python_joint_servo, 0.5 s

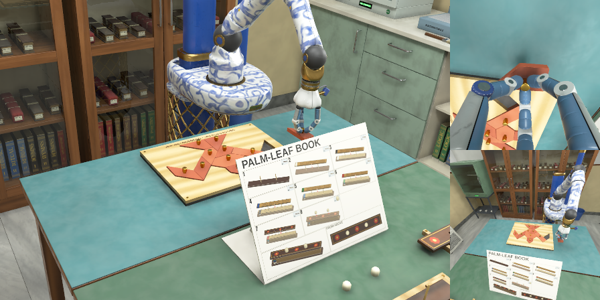R joints -22 34 -25 103 17 48 11, 520 20 89, -2 -2 -100, 93 -37 -1, 8, tips 0 -12 146, 11 6 146, -11 6 146. Torso joints 535. Base. Camera 1627 -1029 849, -72 48 -50, 53 85 4
arm.servo_j([-0.381, 0.597, -0.428, 1.790, 0.292, 0.839, 0.195])
arm.gripper.move(0.008)
arm.move_thumb(0.000, -0.012, 0.146)
arm.move_index(0.011, 0.006, 0.146)
arm.move_middle(-0.011, 0.006, 0.146)
torso.move(0.535)
base.move(0.000, 0.000, 0.000)

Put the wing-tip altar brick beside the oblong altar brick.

arm.servo_j([-0.392, 0.592, -0.564, 1.855, 0.357, 0.837, 0.413])
arm.gripper.move(0.005)
arm.move_thumb(0.000, 0.005, 0.136)
arm.move_index(-0.012, -0.007, 0.130)
arm.move_middle(0.012, -0.006, 0.131)
